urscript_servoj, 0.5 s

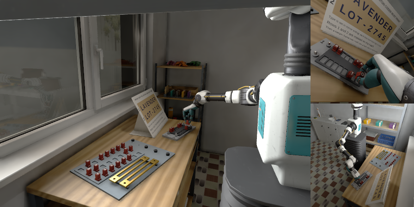R joints 1 76 70 80 -44 -4, 410 -711 80, 0 1 -100, 95 -30 0, 5, tips 15 32 125, 16 59 126, 6 44 69, -10 41 61, -21 40 56. Torso joints 287. Base. Camera 217 627 544, 30 -92 -25, -95 -32 2
servoj([0.0135, 1.3247, 1.2132, 1.4022, -0.7754, -0.0617])
rq_move(243)
set_thumb([0.015, 0.032, 0.125])
set_index([0.016, 0.059, 0.126])
set_middle([0.006, 0.044, 0.069])
set_ring([-0.010, 0.041, 0.061])
set_little([-0.021, 0.040, 0.056])
set_torso([0.287])
set_base([0.000, 0.000, 0.0000])

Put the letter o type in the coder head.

servoj([0.0488, 1.2514, 1.1780, 1.3467, -0.7604, -0.1007])
rq_move(255)
set_thumb([0.015, 0.037, 0.124])
set_index([0.016, 0.055, 0.124])
